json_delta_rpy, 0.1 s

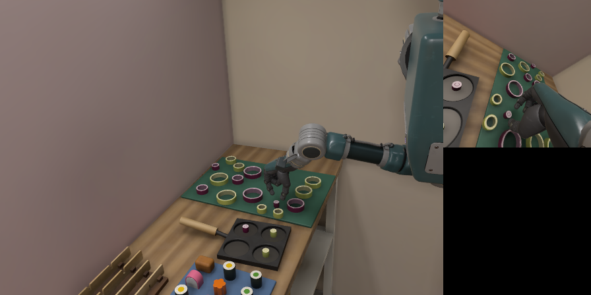R 400 -264 54, 1 -2 -100, 91 -42 2, 12, tips 15 28 125, 15 66 126, 6 43 75, -9 40 66, -21 39 59. Base. Camera 149 622 660, 38 -82 -43, -92 -38 -9

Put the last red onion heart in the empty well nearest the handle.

{"arm": {"position": {"x": 0.8, "y": 0.4, "z": -3.2}, "grip": 0.13}}
